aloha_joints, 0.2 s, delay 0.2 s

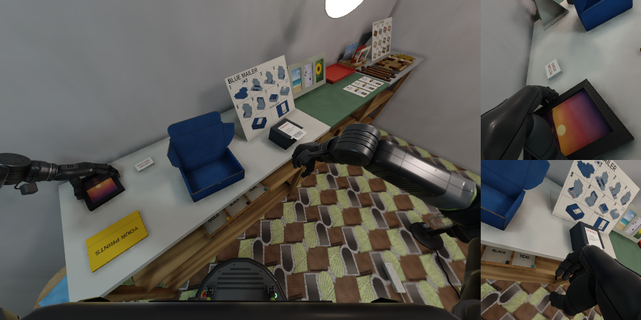R joints 56 59 -54 128 54 -80 47, 413 -204 943, -7 -1 -100, 96 26 -7, 27, tips 15 26 124, 21 68 125, 4 68 125, -13 69 122, -28 71 109. L joints 72 77 -98 57 146 -60 -84, 416 556 830, -4 -10 -99, -73 68 -4, 96, tips 15 24 117, 21 -113 121, 4 -113 123, -13 -112 119, -28 -107 101. Torso joints 298. Base. Head 0 48. Camera 87 1 1384, 64 0 -77, 0 -100 0
[1.265, 1.341, -1.706, 1.003, 2.544, -1.041, -1.472, 1.00, 0.015, 0.024, 0.117, 0.021, -0.113, 0.121, 0.004, -0.113, 0.123, -0.013, -0.112, 0.119, -0.028, -0.107, 0.101, 0.969, 1.030, -0.948, 2.242, 0.940, -1.401, 0.813, 0.29, 0.015, 0.026, 0.124, 0.021, 0.068, 0.125, 0.004, 0.068, 0.125, -0.013, 0.069, 0.122, -0.028, 0.071, 0.109, 0.298, 0.000, 0.000, 0.000, 0.002, 0.839]

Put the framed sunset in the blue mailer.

[1.266, 1.340, -1.709, 1.003, 2.535, -1.041, -1.465, 1.00, 0.015, 0.010, 0.121, 0.021, -0.098, 0.126, 0.004, -0.105, 0.124, -0.013, -0.109, 0.120, -0.028, -0.102, 0.104, 0.970, 1.029, -0.948, 2.242, 0.941, -1.401, 0.813, 0.29, 0.015, 0.025, 0.124, 0.021, 0.068, 0.125, 0.004, 0.068, 0.125, -0.013, 0.069, 0.121, -0.028, 0.071, 0.109, 0.298, 0.000, 0.000, 0.000, 0.003, 0.838]
